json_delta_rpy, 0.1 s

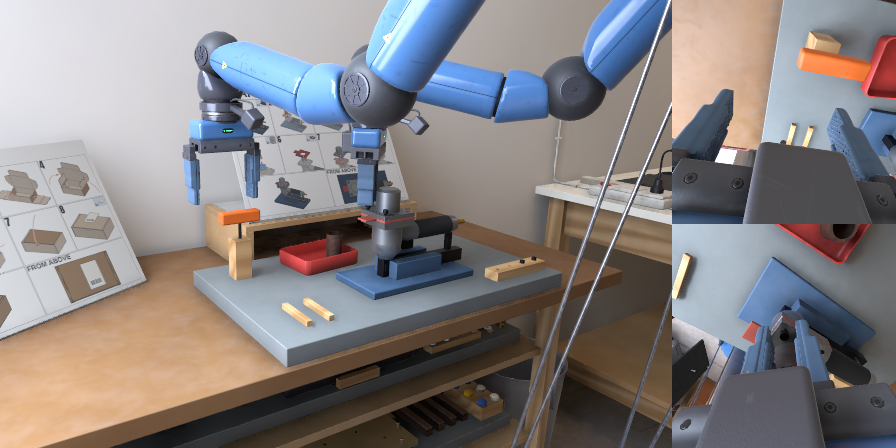R 491 112 190, 0 0 -100, 69 -73 0, 24. L 589 344 202, 0 0 -100, -2 -100 0, 94. Base. Camera -310 746 419, 79 -56 -27, -57 -82 2

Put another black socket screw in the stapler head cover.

{"right": {"position": {"x": -0.7, "y": -1.5, "z": 13.5}, "rotation": {"roll": 0.2, "pitch": -0.5, "yaw": -0.5}}}
